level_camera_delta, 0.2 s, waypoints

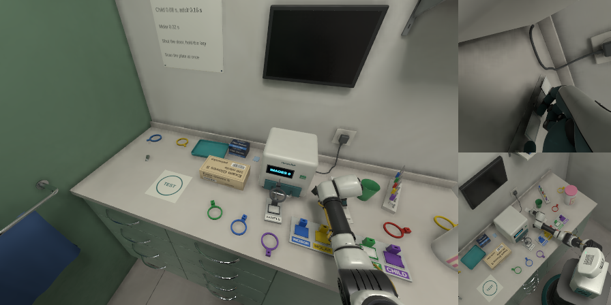R 486 658 489, 43 90 -8, 18 -1 98, 26, tips 17 18 107, 17 75 108, 6 44 74, -10 40 66, -22 39 59. Base. Camera 669, 0 64 77, 100 0 0

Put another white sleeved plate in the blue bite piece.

R500500500500501501492t500505500i500495500m500500500r500500500l501500499 B500500500
